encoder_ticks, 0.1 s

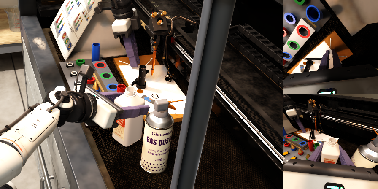R joints 81 33 -99 108 12 -31 -105, 569 63 106, 64 67 -37, 72 -69 0, 60. L joints 105 62 -116 86 -85 61 10, 561 402 33, 28 -6 -96, 22 97 0, 14. Torso joints 284. Base. Camera 559 -793 726, 2 82 -57, 100 3 8
2970,2420,918,3276,2185,1692,857,60,3241,2757,728,3029,1079,2744,2158,14,284,0,0,2048

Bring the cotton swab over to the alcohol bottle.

2968,2421,919,3276,2181,1692,857,48,3241,2757,728,3029,1079,2744,2158,14,284,0,0,2048
